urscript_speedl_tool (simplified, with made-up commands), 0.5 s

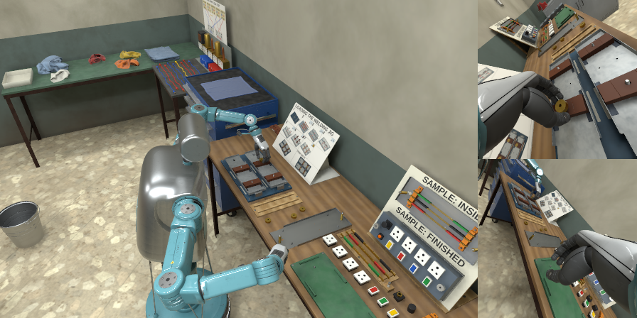R 101 1006 790, 12 96 23, 43 -26 87, 22, tips 15 29 124, 22 65 125, 4 65 125. L 86 1133 1611, 0 100 -1, -65 1 76, 31, tips 16 -24 124, 23 -70 126, 7 -70 126. Base. Camera 1198, -2 57 82, 100 4 0

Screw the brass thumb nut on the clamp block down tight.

right: speedl(in_tool([0.000, 0.000, 0.000, 0.00, 0.00, 0.00]), a=5)
right: rq_move(196)
right: set_thumb([0.000, 0.000, 0.000])
right: set_index([0.000, 0.000, 0.000])
right: set_middle([0.000, 0.000, 0.000])
left: speedl(in_tool([0.001, 0.000, -0.001, -0.01, -0.02, -1.57]), a=5)
left: rq_move(172)
left: set_thumb([0.000, 0.000, 0.000])
left: set_index([0.000, 0.000, 0.000])
left: set_middle([0.000, 0.000, 0.000])
set_base([0.000, 0.000, 0.000])
